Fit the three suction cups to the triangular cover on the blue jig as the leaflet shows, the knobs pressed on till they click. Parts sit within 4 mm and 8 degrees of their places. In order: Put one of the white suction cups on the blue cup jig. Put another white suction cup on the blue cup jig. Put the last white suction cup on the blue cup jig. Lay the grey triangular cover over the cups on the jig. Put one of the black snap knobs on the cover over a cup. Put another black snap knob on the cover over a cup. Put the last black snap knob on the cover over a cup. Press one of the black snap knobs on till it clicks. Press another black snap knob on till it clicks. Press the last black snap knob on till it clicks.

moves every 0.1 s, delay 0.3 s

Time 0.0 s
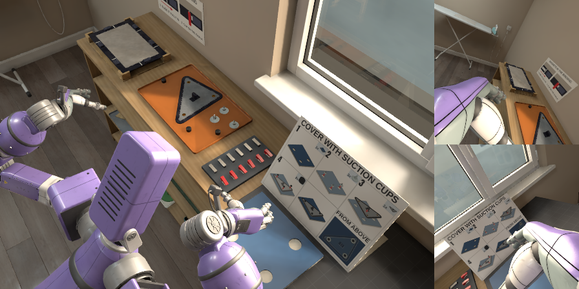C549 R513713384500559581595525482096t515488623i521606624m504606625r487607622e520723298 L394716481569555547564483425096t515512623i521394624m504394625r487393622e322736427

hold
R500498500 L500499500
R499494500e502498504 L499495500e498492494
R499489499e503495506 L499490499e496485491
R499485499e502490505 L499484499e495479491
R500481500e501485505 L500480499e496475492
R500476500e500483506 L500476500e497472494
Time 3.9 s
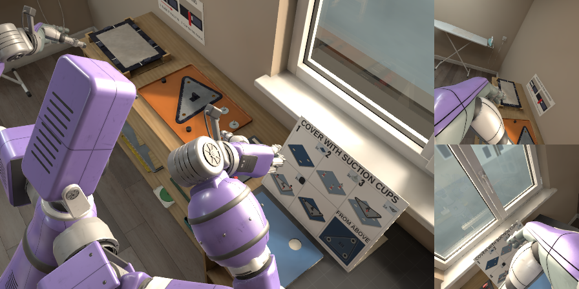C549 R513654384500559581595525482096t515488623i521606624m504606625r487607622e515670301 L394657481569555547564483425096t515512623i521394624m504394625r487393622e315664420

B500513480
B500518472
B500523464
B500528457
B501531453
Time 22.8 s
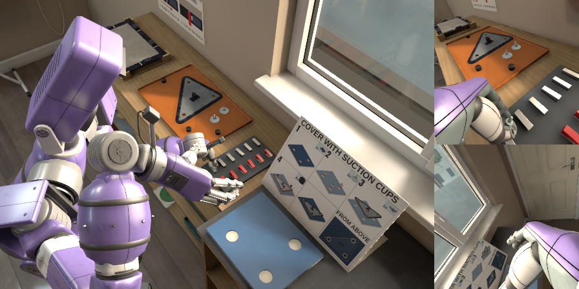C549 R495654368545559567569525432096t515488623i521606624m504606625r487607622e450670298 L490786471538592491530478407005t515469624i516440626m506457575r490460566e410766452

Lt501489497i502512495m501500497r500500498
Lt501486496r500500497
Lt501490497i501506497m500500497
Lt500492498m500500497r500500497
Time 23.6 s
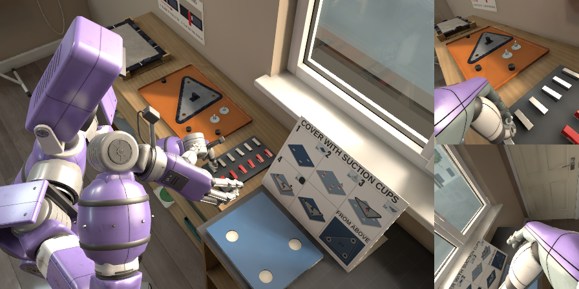C549 R495654368545559567569525432096t515488623i521606624m504606625r487607622e450670298 L490786471538592491530478407002t515467624i517443626m506457570r490460562e410766452

L500493500m500500497r500499497
L500484500
L507478496501504498500
L517478489502510496500m500499498r500499499
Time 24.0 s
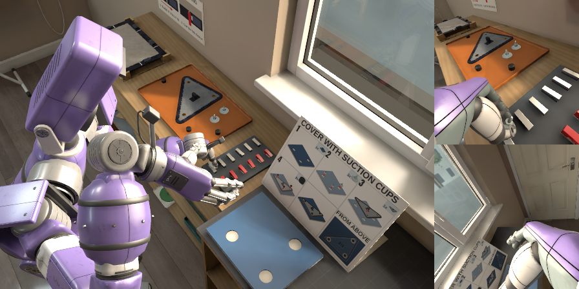C549 R495654368545559567569525432096t515488623i521606624m504606625r487607622e450670298 L490786471538592491530478407002t515467624i517443625m506457567r490460559e410766452

L525481483503515494500
L529486480503517493500
L529491479502518493500i500508498r500499499e508498506
L528494477502518492500t501492498e506498507
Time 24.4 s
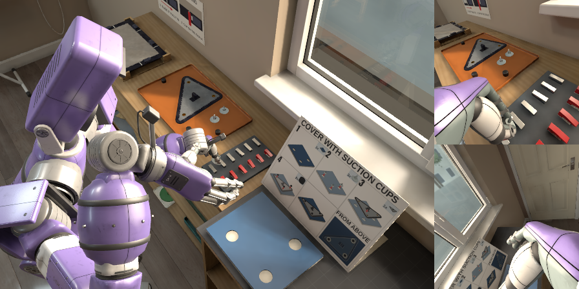C549 R495654368545559567569525432096t515488623i521606624m504606625r487607622e450670298 L495777468540591489520479404003t515467624i517443625m506456564r490458557e413765453

L527497476502518491500t501491498i501510497e505498514
L527498474501519491500t502489497i502512496e507497524
L525500474500519492500t502487496i503513495m500499499e509494530
L524500472499519492500t502485495i503515494e509493527
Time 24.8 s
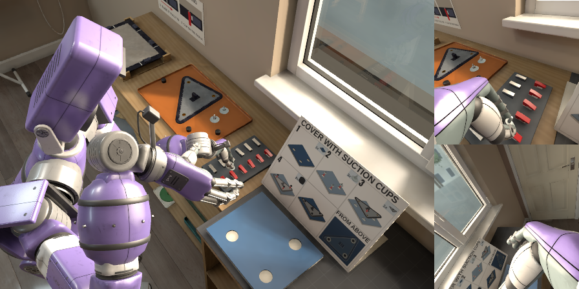C549 R495654368545559567569525432096t515488623i521606624m504606625r487607622e450670298 L507773459546587481493482402003t515467624i516443626m506456563r490457556e417764455

L522501471499518492500t502484494i503516493e507495516
L522501468498519491500t502484494i502516493e506497507
L521501466498519492500e505498503
L520500465497518492500t502484495e507497501
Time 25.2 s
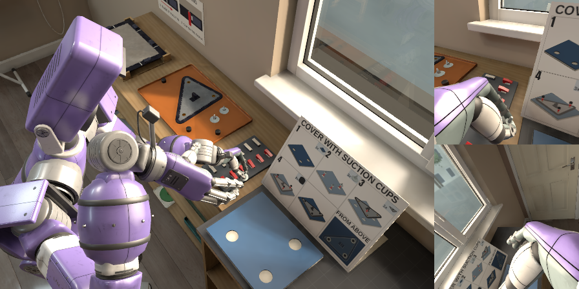C549 R495654368545559567569525432096t515488623i521606624m504606625r487607622e451670298 L518773447549582469466486407002t516467624i517444626m506455563r490457556e421762465

L518500462497518492500
L516501459496519492500
L515501454496519492500e512496499
L513501450495519493500e515494499
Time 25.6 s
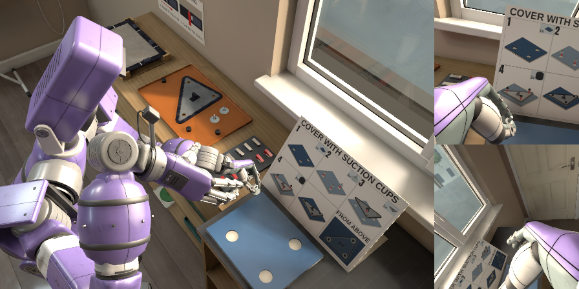C549 R495654368545559567569525432096t515488623i521606624m504606625r487607622e451670298 L527773433548575454441489420002t516467624i518444625m506455563r490457556e424760466

L510501448495517493500e515494493
L507500445495516494500e518492493
L503501442495515495500e519492490
L501502443495513496500e516494482
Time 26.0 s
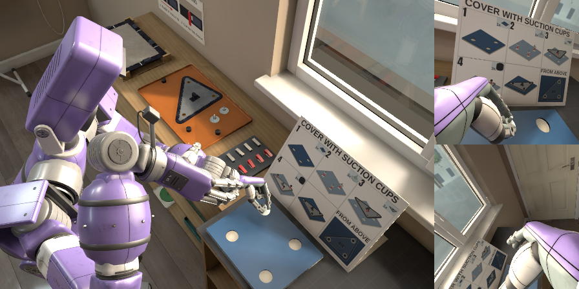C549 R495654368545559567569525432096t515488623i521606624m504606625r487607622e451670298 L532773413541568438421492439002t516467624i518444626m506455563r490457556e429759465

L498505443496511497500e511497473
L495508444497509497500e507499468
L494514449498506498500e502500467
L494519459499504499500t504484495
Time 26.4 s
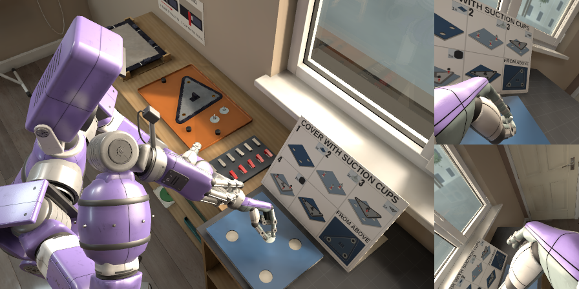C549 R495654368545559567569525432096t515488623i521606624m504606625r487607622e450670298 L534774389532561427410495457002t516467624i518444626m506455563r490457556e437756460

L495519473t504485495i501515494
L497518485t503490497i500510496e499500488
L499512494499500500500t501493498i499507498e501499497
hold
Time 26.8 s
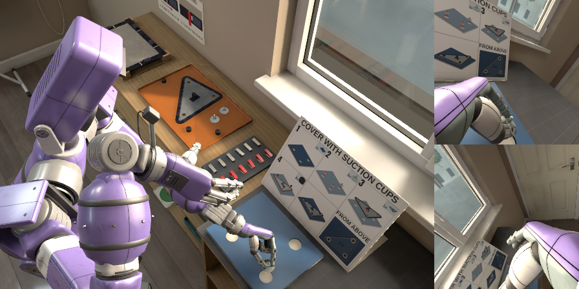C549 R495654368545559567569525432096t515488623i521606624m504606625r487607622e451670298 L532780369527558423406496465002t516467624i518444625m506455563r490457556e438755447

Li500507498m500500501
Lt500494498
hold
L499502500
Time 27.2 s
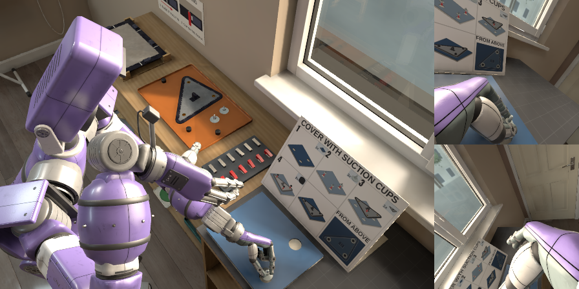C549 R495654368545559567569525432096t515488623i521606624m504606625r487607622e451670298 L531784366527558423406496465003t517467624i516443626m506455562r490457556e438755444

L499504500
L500506500
L500506499e502499501
L500507499e504498502
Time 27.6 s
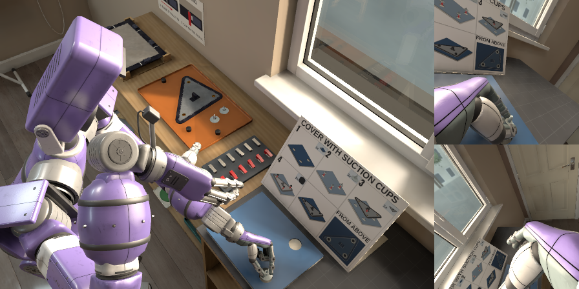C549 R495654368545559567569525432096t515488623i521606624m504606625r487607622e451670298 L531785366527558423406496465003t517467624i516443626m507455563r490457556e438755444

L500507500e504498503
L500506501e502499502
L500505501t500494499e501499500
Lt500497499i501503499e500500499
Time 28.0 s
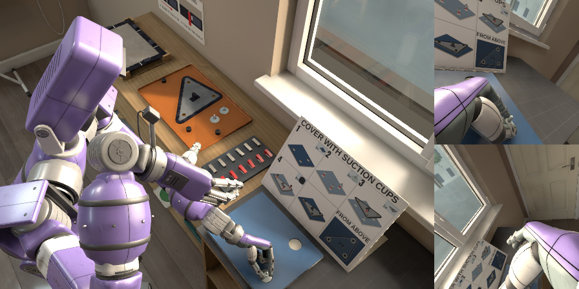C549 R495654368545559567569525432096t515488623i521606624m504606625r487607622e451670298 L531787366527558423406496465003t517467624i516443626m507455563r490457556e439755444

L500502500t500501500i500499500
hold
Lt500502500i499498500
Lt500502500i499498500
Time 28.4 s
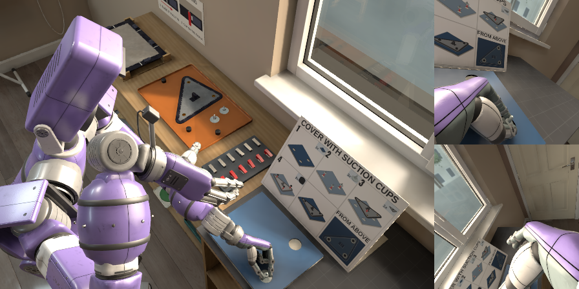C549 R495654368545559567569525432096t515488623i521606624m504606625r487607622e450670298 L531789366527558423406496465004t517468624i516443626m507455563r490457556e439754445

Lt500503500i499497500
Li500497500
Lt501500500
Lt500498500
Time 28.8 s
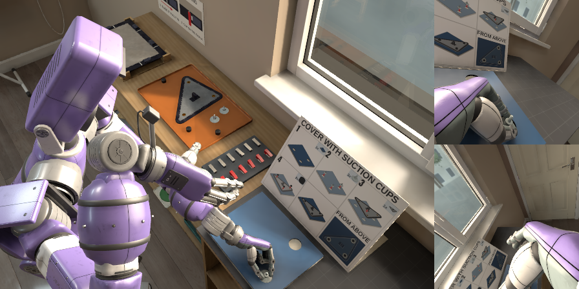C549 R495654368545559567569525432096t515488623i521606624m504606625r487607622e451670298 L531789366527558423406496465007t517470624i516441626m507455564r490457556e439755444

Lt500497500
hold
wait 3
L500492502r500500501
L499482505500499500500t500501500
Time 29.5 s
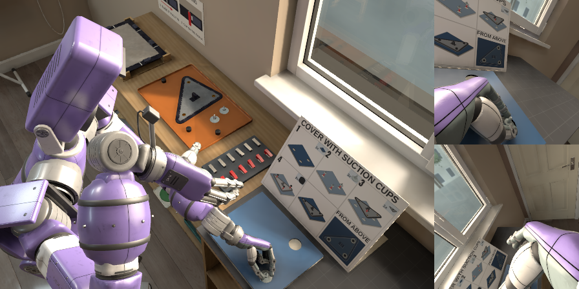C549 R495654368545559567569525432096t515488623i521606624m504606625r487607622e450670298 L531789366527558423406497465007t517469624i516439626m507455564r490457556e439755444

L496473515500496500500t499505500i499493499m500502503r500501505
L491472526500494500500m500501503r500502506e490507522
L487476539501492500500t498504500m500501507r500502507e484509529
L484483547501490500500i500498500m500500504r500501505e478510530
